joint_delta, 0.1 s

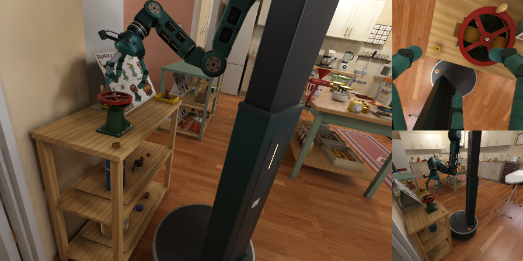R joints -42 5 120 39 -95 121, 304 300 238, 12 16 -98, 36 -93 -11, 106, tips 0 -65 153, 51 30 153, -52 30 153. Torso joints 829. Base. Camera -400 632 438, 62 -66 -43, -67 -73 15

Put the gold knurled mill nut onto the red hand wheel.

R469447508526540415482t500508500i490494500m510494500 B500500500
